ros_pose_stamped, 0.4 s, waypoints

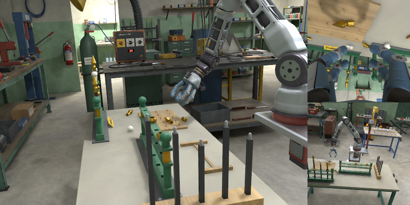R 646 -386 150, 69 7 -72, -22 97 -11, 48, tips 18 -32 147, 18 32 146, -18 32 147, -18 -32 147. Base. Camera 1014 917 505, -18 -95 -26, -98 20 -5
pose: {position: {x: 0.6465, y: -0.3857, z: 0.1501}, orientation: {x: -0.121, y: 0.920, z: -0.009, w: 0.374}}
gripper: {position: 0.0480}
thumb: {thumb_x: 0.0181, thumb_y: -0.0322, thumb_z: 0.1468}
index: {index_x: 0.0184, index_y: 0.0318, index_z: 0.1464}
middle: {middle_x: -0.0184, middle_y: 0.0324, middle_z: 0.1470}
ring: {ring_x: -0.0184, ring_y: -0.0321, ring_z: 0.1467}
base: {forward: 0.0000, left: 0.0000, turn_left: 0.000}

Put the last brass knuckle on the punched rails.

pose: {position: {x: 0.6122, y: -0.4479, z: 0.0998}, orientation: {x: 0.135, y: 0.916, z: 0.021, w: 0.376}}
gripper: {position: 0.0485}
thumb: {thumb_x: 0.0181, thumb_y: -0.0324, thumb_z: 0.1468}
index: {index_x: 0.0184, index_y: 0.0324, index_z: 0.1464}
middle: {middle_x: -0.0184, middle_y: 0.0325, middle_z: 0.1469}
ring: {ring_x: -0.0184, ring_y: -0.0322, ring_z: 0.1467}
